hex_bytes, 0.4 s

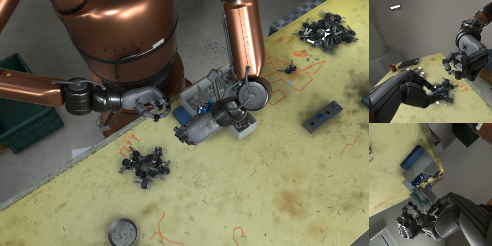R -84 740 421, 80 12 -59, 57 17 80, 0, tips 14 32 90, 16 46 91, 5 37 61, -9 34 54. L -53 781 396, -53 80 29, 61 11 79, 0, tips 13 -31 105, 13 -50 106, 6 -37 57, -8 -35 50. Camera 913, -5 88 47, 100 6 0

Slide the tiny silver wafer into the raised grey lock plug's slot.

8FD81A94782380C7E5FFF8008008008008008008008008008008008007FF7FD7F9800800800FEB800800800800800800800800800800800800
